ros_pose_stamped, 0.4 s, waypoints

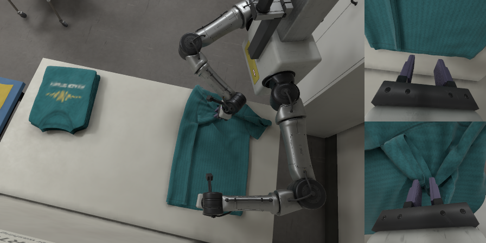R 250 174 42, 26 -9 -96, -35 -94 0, 20. L 396 595 109, 0 0 -100, -94 34 0, 46. Base. Camera 534 575 1138, -8 -33 -94, -99 14 3
right_pose: {position: {x: 0.2499, y: 0.1744, z: 0.0418}, orientation: {x: 0.975, y: -0.174, z: 0.139, w: 0.023}}
right_gripper: {position: 0.0203}
left_pose: {position: {x: 0.3965, y: 0.5946, z: 0.1086}, orientation: {x: 0.573, y: -0.819, z: 0.001, w: 0.002}}
left_gripper: {position: 0.0456}
base: {forward: 0.0000, left: 0.0000, turn_left: 0.000}

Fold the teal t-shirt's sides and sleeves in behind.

right_pose: {position: {x: 0.2538, y: 0.1706, z: 0.0446}, orientation: {x: 0.975, y: -0.174, z: 0.139, w: 0.023}}
right_gripper: {position: 0.0049}
left_pose: {position: {x: 0.3968, y: 0.5944, z: 0.1085}, orientation: {x: 0.573, y: -0.820, z: 0.002, w: 0.002}}
